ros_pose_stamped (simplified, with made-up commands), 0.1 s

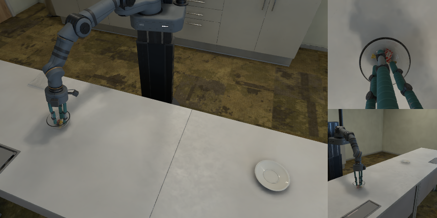R 638 -382 40, 16 -15 -97, -21 -97 12, 38. Base. Camera 1349 290 975, -68 -11 -73, -16 99 -1
pose: {position: {x: 0.6382, y: -0.3816, z: 0.0401}, orientation: {x: 0.989, y: -0.099, z: 0.089, w: 0.068}}
gripper: {position: 0.0384}
base: {forward: 0.0000, left: 0.0000, turn_left: 0.000}

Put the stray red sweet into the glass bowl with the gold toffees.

pose: {position: {x: 0.6371, y: -0.3808, z: 0.0511}, orientation: {x: 0.989, y: -0.099, z: 0.089, w: 0.068}}
gripper: {position: 0.0379}
base: {forward: 0.0000, left: -0.0001, turn_left: 0.000}
